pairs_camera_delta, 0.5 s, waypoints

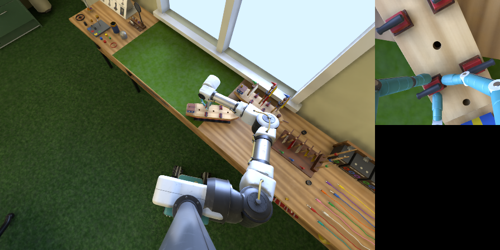R 144 -136 1228, 2 34 94, -89 43 -13, 20, tips 0 -17 199, 12 7 198, -16 9 199. Base. Camera 1195, 0 -36 -93

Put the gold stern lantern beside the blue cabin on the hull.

position x=+0 y=+0 z=+0 grip=+10 thumb thumb_x=+0 thumb_y=-5 thumb_z=+0 index index_x=+7 index_y=+4 index_z=+1 middle middle_x=-3 middle_y=+2 middle_z=+0 | base forward=+0 left=+0 turn_left=+0.0
